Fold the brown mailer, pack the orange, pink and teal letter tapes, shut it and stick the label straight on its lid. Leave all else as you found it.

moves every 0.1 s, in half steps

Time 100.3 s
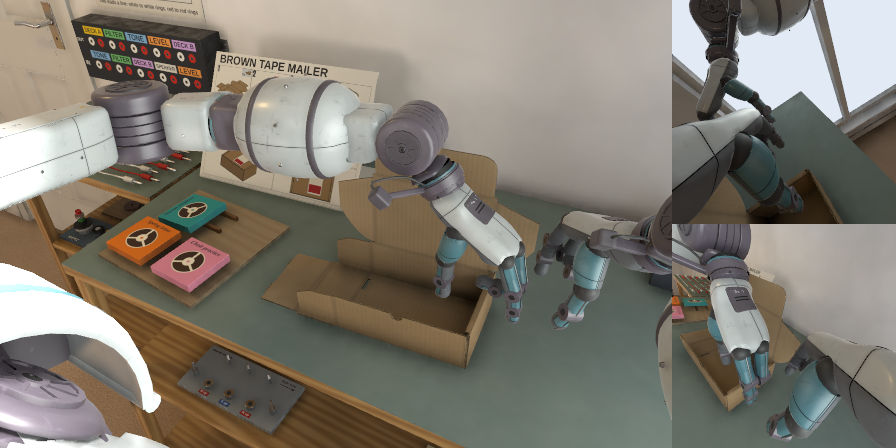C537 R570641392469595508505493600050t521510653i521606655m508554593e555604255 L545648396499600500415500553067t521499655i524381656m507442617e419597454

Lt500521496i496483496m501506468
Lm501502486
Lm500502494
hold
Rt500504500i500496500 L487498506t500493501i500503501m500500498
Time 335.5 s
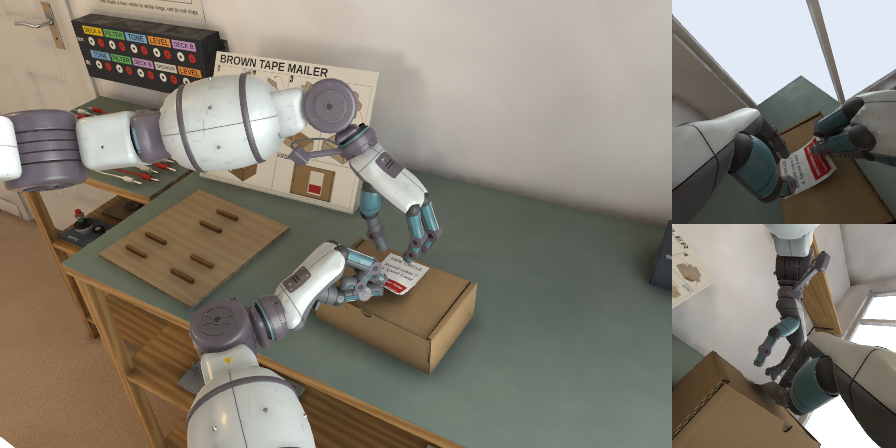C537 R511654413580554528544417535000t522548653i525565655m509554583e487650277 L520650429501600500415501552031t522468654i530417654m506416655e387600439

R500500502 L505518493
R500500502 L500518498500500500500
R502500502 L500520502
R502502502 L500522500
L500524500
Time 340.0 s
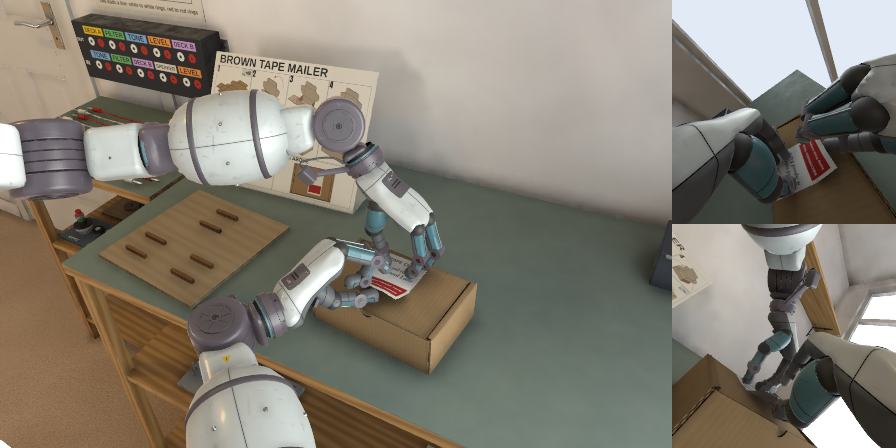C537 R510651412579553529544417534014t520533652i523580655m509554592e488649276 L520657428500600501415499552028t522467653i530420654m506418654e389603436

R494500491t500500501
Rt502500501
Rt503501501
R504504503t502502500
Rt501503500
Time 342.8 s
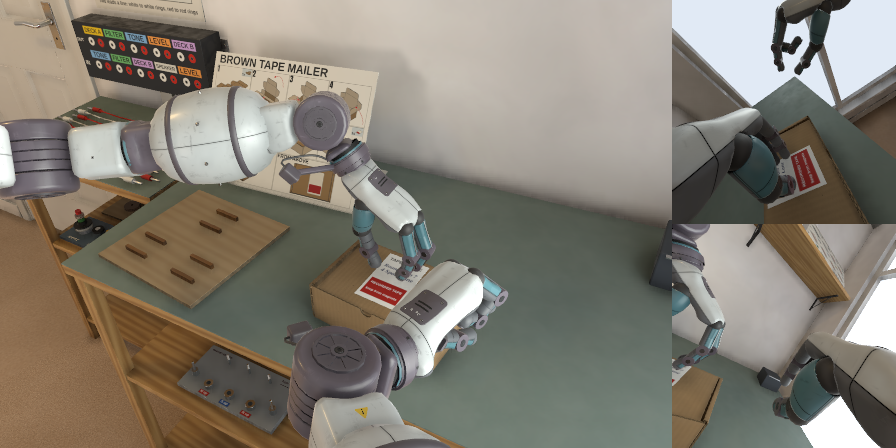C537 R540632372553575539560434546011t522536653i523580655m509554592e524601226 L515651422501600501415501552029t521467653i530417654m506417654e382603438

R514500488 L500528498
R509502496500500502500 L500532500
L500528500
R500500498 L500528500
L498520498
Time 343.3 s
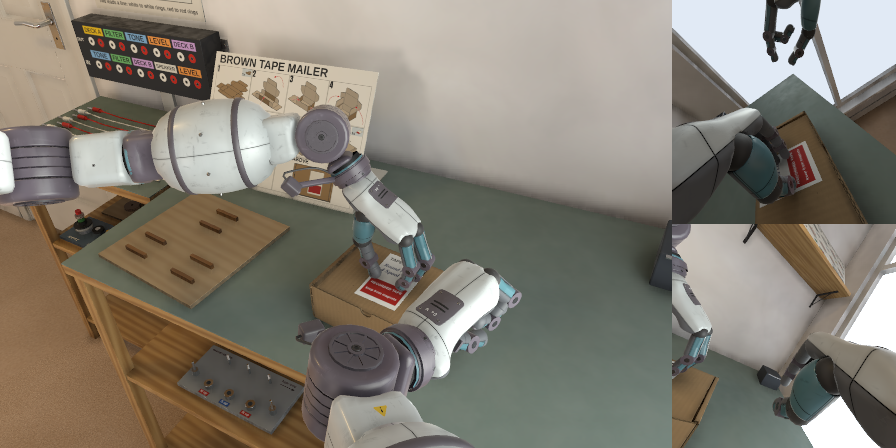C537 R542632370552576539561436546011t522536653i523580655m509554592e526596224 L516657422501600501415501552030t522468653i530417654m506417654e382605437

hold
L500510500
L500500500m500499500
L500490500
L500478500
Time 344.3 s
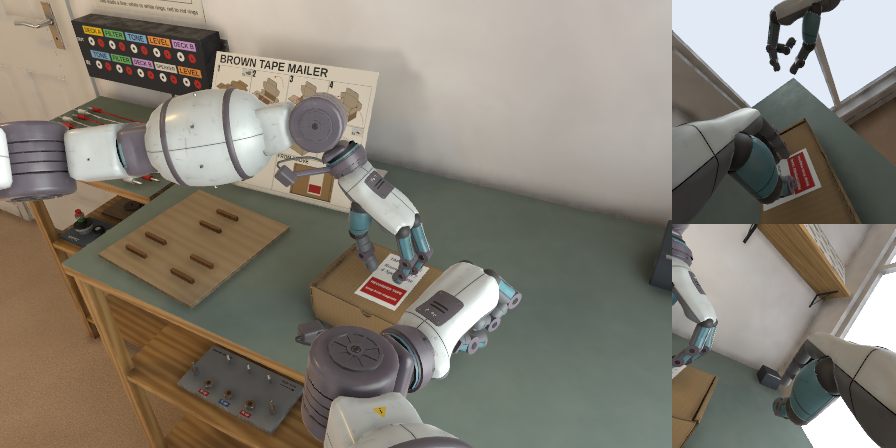C537 R542632370552577538561436546011t522536653i523580655m509554592e526597224 L514651419501600500415500552030t521468653i530417654m506416654e380604438

L475502471
L483508481
L496516491
L500524498
L502528500
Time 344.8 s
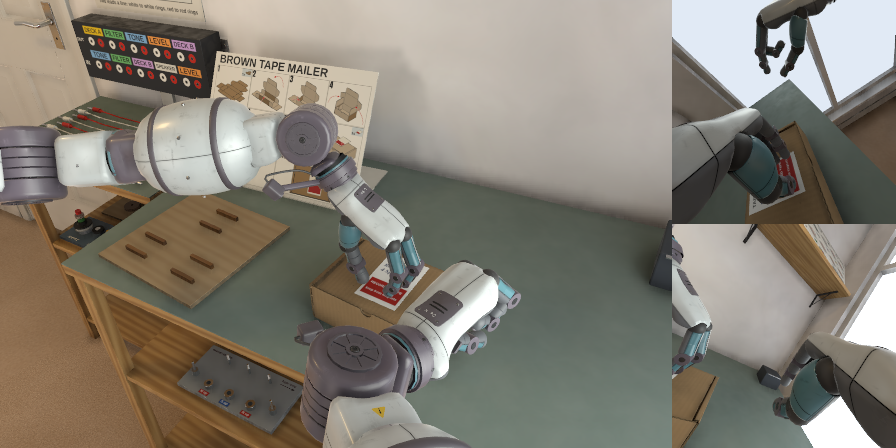C537 R542632370552577538561436546011t522536653i523580655m509554592e526597224 L510654415501600500415501552030t521468653i530417654m506416654e377606438

L500530500
L500528500
L498518500
hold
L500508500
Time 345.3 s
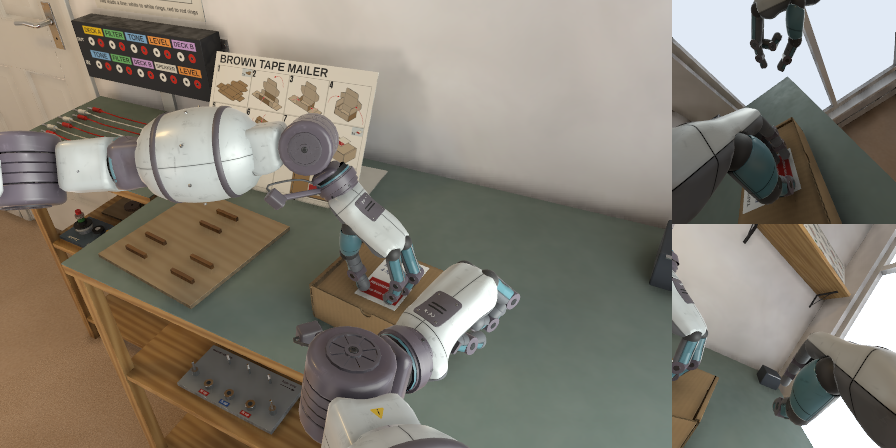C537 R542632370552576538561436546011t522536653i523580655m509554592e525597224 L510657415501600501415500552029t521467653i530417654m506417654e377607437

L500498500
L500486500
L500476500
L500472500
L500474502
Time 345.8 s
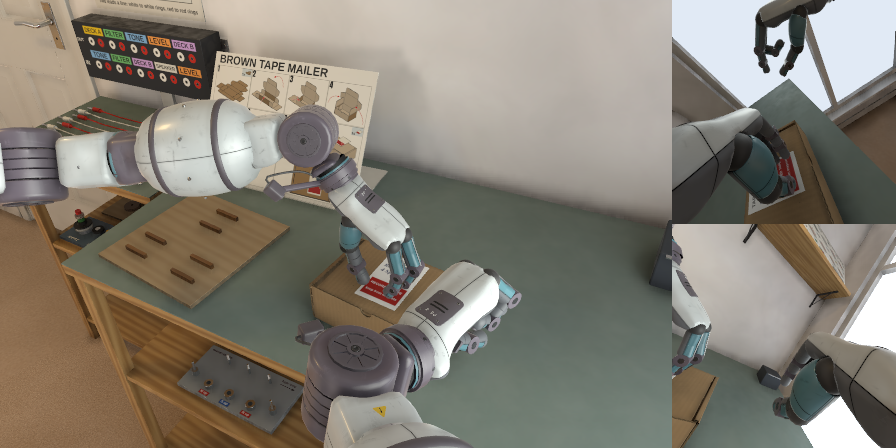C537 R542632370552576539561436546011t522536653i523580655m509554592e526597224 L510653415501600500415500552030t521468653i530417654m506417654e377606438

L494470519498498498500
L488466543497496495500
L481470572495492493500
L476476589494490491500
L472480597494490489500e452492518
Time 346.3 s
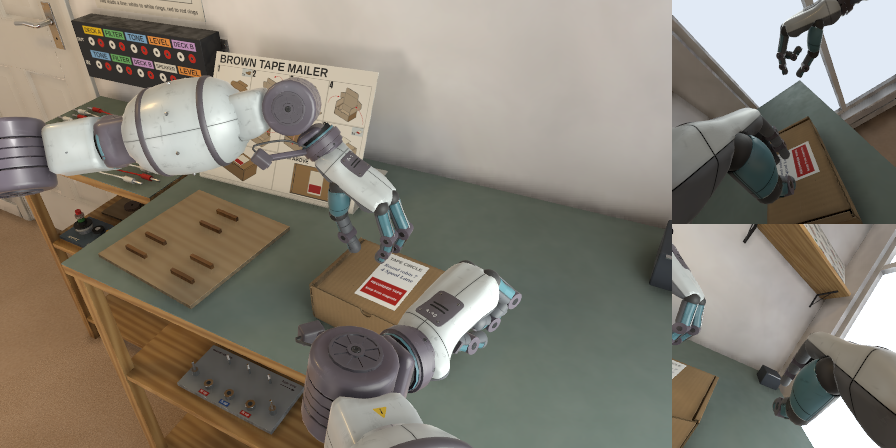C537 R542632370552577539561436546011t522536653i523580655m509554592e526597224 L507645428506600498412506548030t521467653i530417654m506417654e370603441

L473480595494490489500e455492514
L476482587494490489500e464494510
L483484574496492491500
L487492550497494493500
L492494531
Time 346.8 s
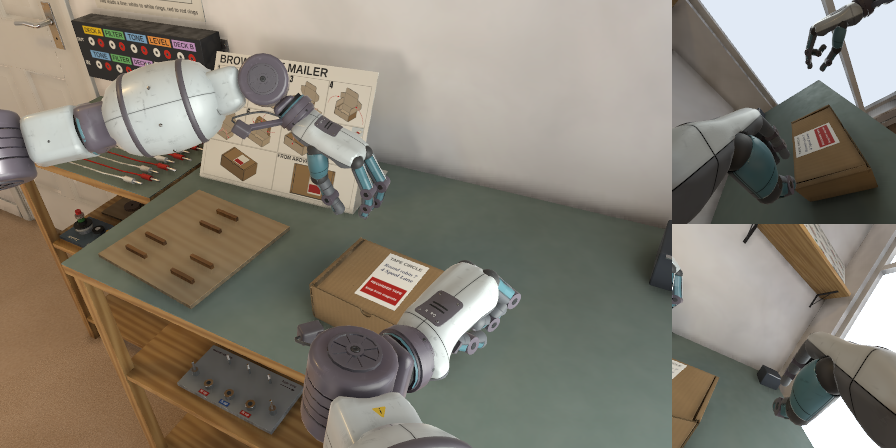C537 R542632370552577538561436546011t522536653i523580655m509554592e526597224 L502640449516599493410517540030t521468653i530417654m506417654e362602444

L495496517500498498500
L498498510
hold
hold
L500500500
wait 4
R498498498
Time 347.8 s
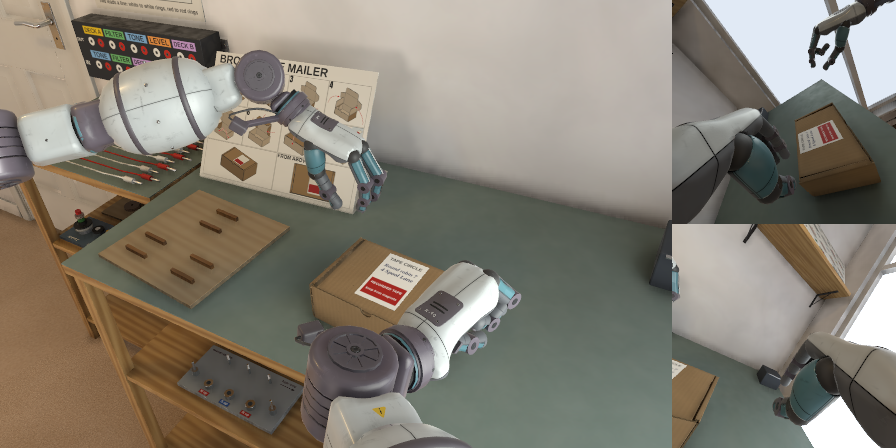C537 R542632370552577538561436546011t522536653i523580655m509554592e526597224 L501640452516598494410518540030t521468653i530417654m506417654e361602444

hold
hold
hold
Rt500497500i500503500 L458484496498492500500t500503500i500497500m500497500
Rt500494500i499506500 L416466493498486498500t500506500i500493500m500494500
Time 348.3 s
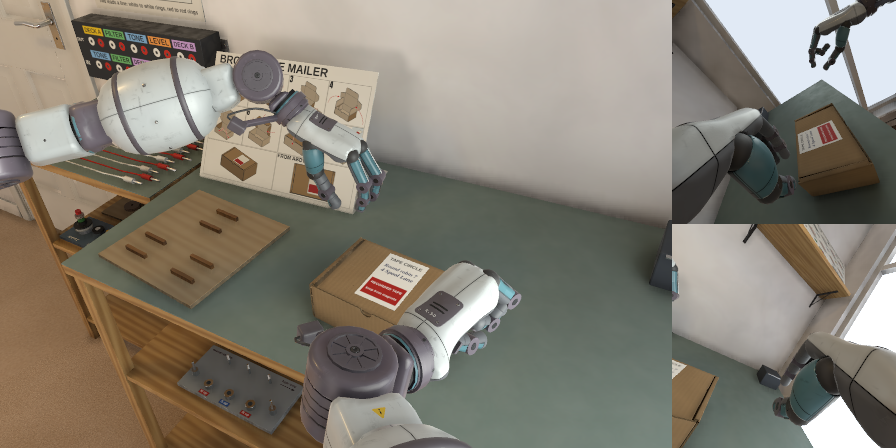C537 R542632370552577538561436546011t522536653i523580655m509554592e526596224 L500640451516598493410518539030t521468653i530417654m506416654e357602445

R496498499t500491500i499509500 L394458493499484496500t500509500i500490500m500491500
Rt500490500i499510500 L396460491499484496500t500510500i500489500m500490500
Rt500489500i499511500 L410466492498486498500t500509500i500491500m500491500
Rt500490500i499509500 L428472493498488500500e415480499
Rt500494500 L450482495498492500500
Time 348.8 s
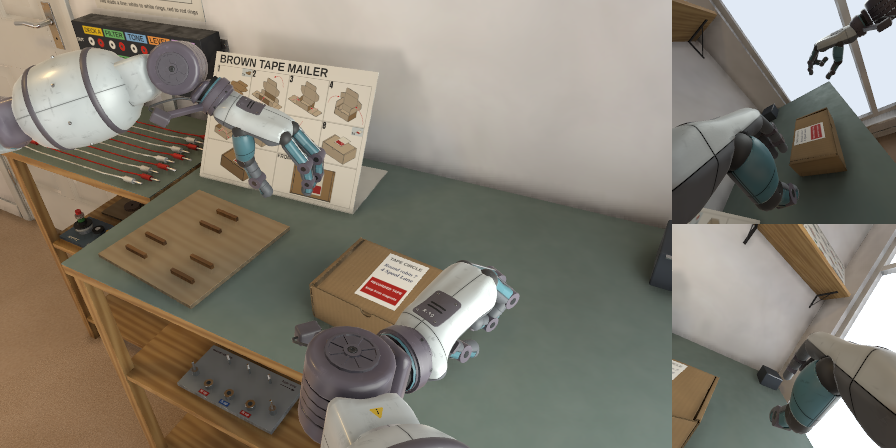C537 R542632370551577539561436546034t521521653i522596655m509554593e526596224 L473629449520598496405521524058t521481653i530402654m506402654e328599444

L470488497498496500500
L484494499
L492496501
L496500501
L498500500500498500500
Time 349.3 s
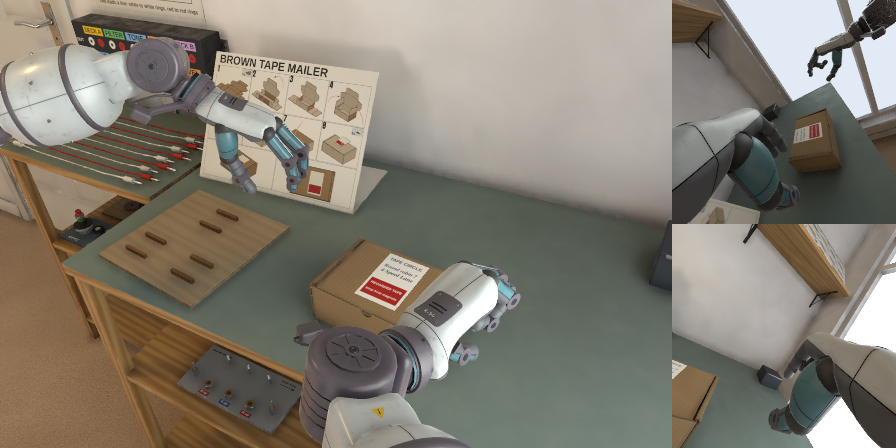C537 R542632370552577538561436546037t521518653i521598655m509554593e526596224 L469627449521598496405521522059t521482653i530402654m506402654e323597444

L500500500
hold
hold
hold
hold
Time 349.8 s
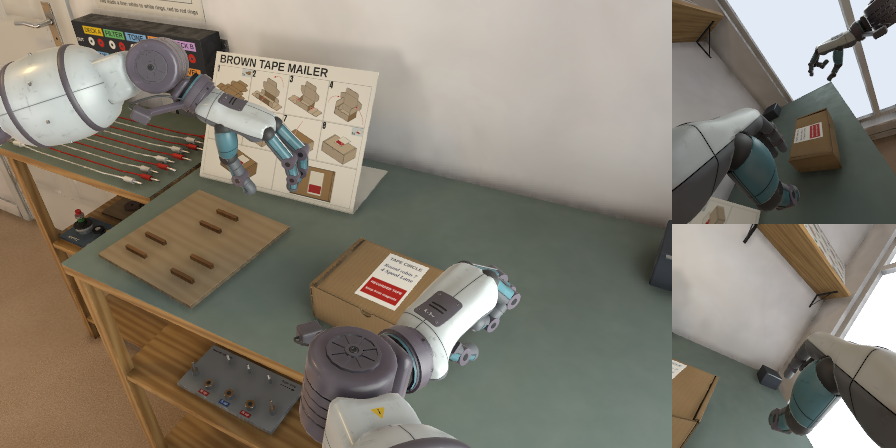C537 R542632370552577538561436546037t521518653i521598655m509554593e526596224 L469627449521598496405521521059t521482653i530402654m506402654e323597444

hold
hold
hold
hold
hold
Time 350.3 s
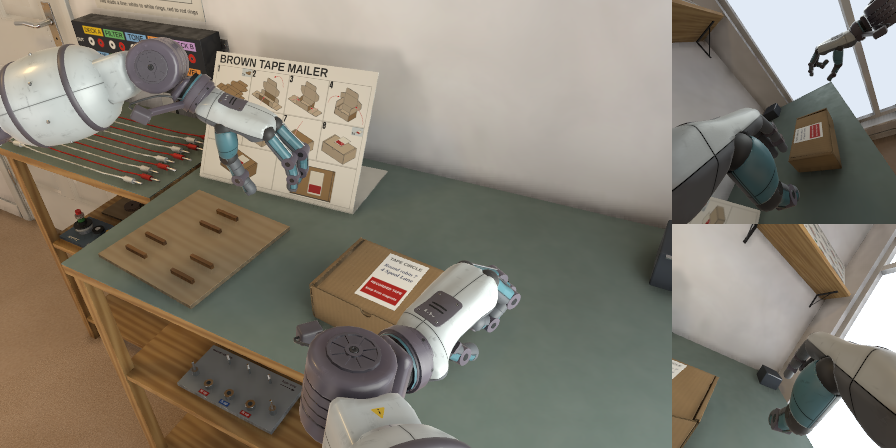C537 R542632370552577538561436546037t521518653i521598655m509554593e526596224 L469627449521598496405521521059t521482653i530402654m506402654e323597444

done
